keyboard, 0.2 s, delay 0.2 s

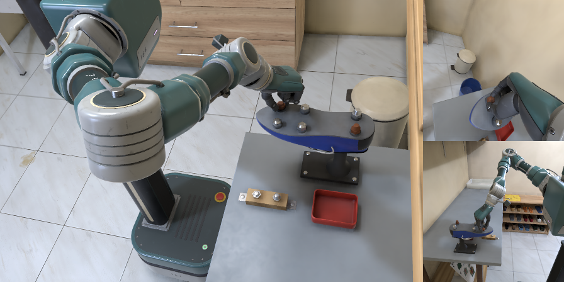R 51 693 629, 1 100 0, 88 0 47, 5, tips 16 33 124, 15 61 126, 7 45 63, -10 43 56, -22 41 51. Base. Camera 896, -12 78 61, 99 16 0

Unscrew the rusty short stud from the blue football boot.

> w1 e1 z2 thumb 0 -2 0 index 0 1 0
